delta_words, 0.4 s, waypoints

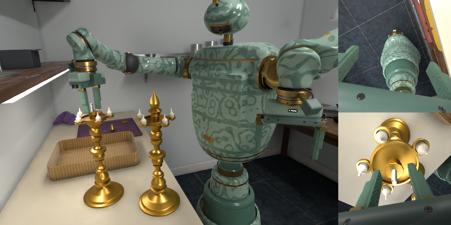R -264 176 678, 1 100 0, 42 0 91, 42. L 274 239 459, 1 100 1, -93 0 36, 110. Base. Camera 523, -1 28 96, 100 3 0

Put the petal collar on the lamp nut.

R left 1 up 35 away 4 ccw 13 tipleft 1 open 15 L right 0
